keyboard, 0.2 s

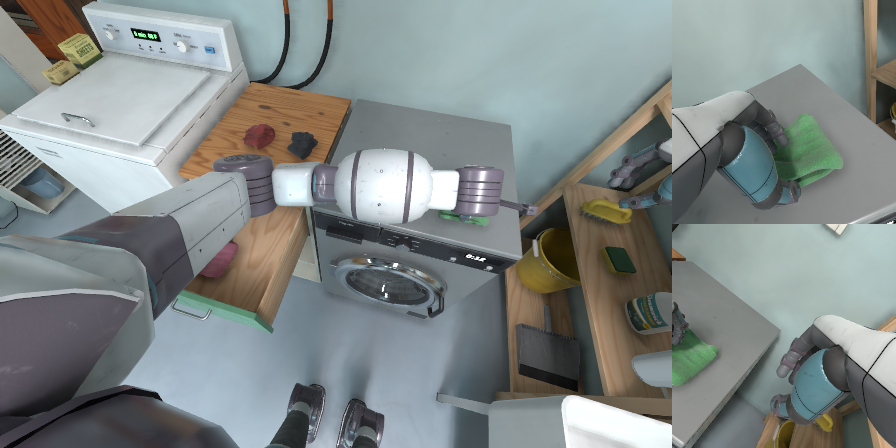R 583 412 332, 2 99 17, 12 -17 98, 27, tips 21 34 153, 30 82 154, 6 82 154. L 351 572 417, 20 98 6, -29 12 -95, 54, tips 21 -21 153, 30 -96 155, 6 -95 154. Base. Head 17 58. Camera 1493, 0 85 52, 100 0 0

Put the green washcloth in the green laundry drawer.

R> x1 L> d1 f7 i1 j2
